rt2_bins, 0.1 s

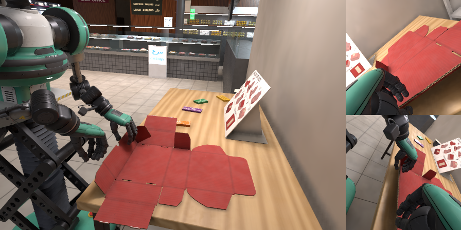R 321 -178 119, 0 1 -100, 32 95 1, 2, tips 15 38 125, 21 55 126, 4 55 125, -12 56 122, -27 58 109. L 347 37 52, 17 0 -99, -99 0 -17, 16, tips 15 -31 124, 21 -63 125, 4 -62 125, -13 -62 122, -27 -64 109. Base. Camera 649 -660 487, -15 91 -39, 98 18 4

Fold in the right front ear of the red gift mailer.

0 128 128 128 128 128 128 251 128 128 128 128 128 128 128 128 128 128 128 128 128 128 128 128 128 127 128 128 128 224 128 127 128 128 130 128 128 131 128 128 130 128 128 131 128 128 128 128
